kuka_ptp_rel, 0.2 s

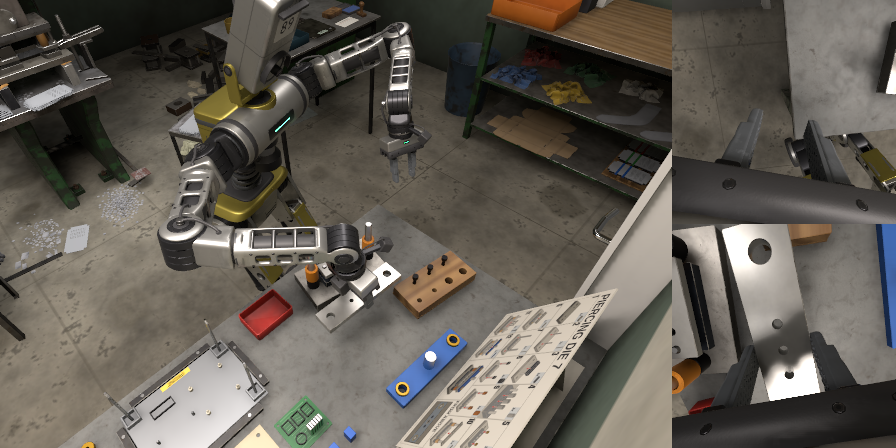R joints 111 58 -110 92 -72 78 -38, 485 -291 129, 7 19 -98, 93 -36 0, 52. L joints 113 43 -106 116 -84 71 38, 423 117 143, 21 -14 -97, -57 -82 0, 43. Torso joints 386. Base. Camera 721 -783 935, -35 59 -73, 88 47 -3

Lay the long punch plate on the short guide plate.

R: PTP_REL {A1 3.59, A2 1.27, A3 1.51, A4 8.84, A5 0.12, A6 1.66, A7 9.96}
R: GRIP(39.6)
